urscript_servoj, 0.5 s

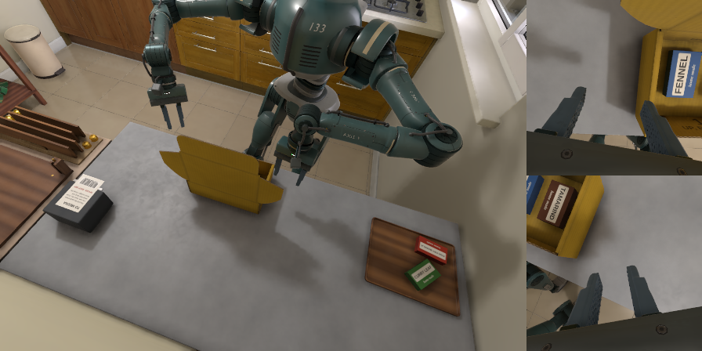R joints 75 57 -79 107 85 -66 -7, 488 -187 146, 23 35 -91, 83 -55 0, 30. L joints 81 58 -88 126 72 -86 81, 395 214 133, 18 3 -98, 21 -98 1, 65. Torso joints 424. Base. Camera 804 383 762, -47 -30 -83, -63 77 8
servoj([1.3063, 0.9872, -1.3780, 1.8714, 1.4815, -1.1551, -0.1252]) # right
rq_move(185) # right
servoj([1.4088, 1.0050, -1.5406, 2.2060, 1.2562, -1.5019, 1.4213]) # left
rq_move(104) # left
set_torso([0.424])
set_base([0.000, 0.000, 0.0000])

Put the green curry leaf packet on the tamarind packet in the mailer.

servoj([1.3066, 0.9869, -1.3782, 1.8714, 1.4807, -1.1557, -0.1245]) # right
servoj([1.3607, 1.4363, -1.5142, 2.2564, 1.3090, -1.3575, 0.9128]) # left
